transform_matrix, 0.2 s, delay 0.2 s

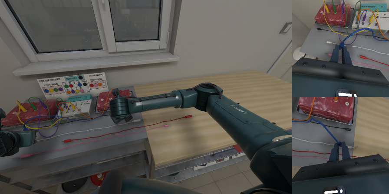R 501 -17 103, 61 -8 -79, 29 -90 32, 11. L 456 381 135, 69 33 -65, 13 -93 -34, 11. Base. Head -14 39. Camera 112 -21 515, 75 -19 -63, -25 -97 0
right matrix: 0.738 0.293 0.608 0.501 0.425 -0.902 -0.080 -0.017 0.525 0.317 -0.790 0.103; gripper: 0.011
left matrix: 0.716 0.126 0.687 0.456 -0.149 -0.933 0.327 0.381 0.682 -0.336 -0.650 0.135; gripper: 0.011
base: 0.000 0.000 0.000
head: -0.249 0.679

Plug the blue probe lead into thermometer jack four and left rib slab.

right matrix: 0.739 0.258 0.622 0.497 0.213 -0.966 0.148 0.059 0.639 0.023 -0.769 0.106; gripper: 0.000
left matrix: 0.709 0.168 0.685 0.445 0.106 -0.986 0.132 0.418 0.697 -0.021 -0.717 0.137; gripper: 0.000
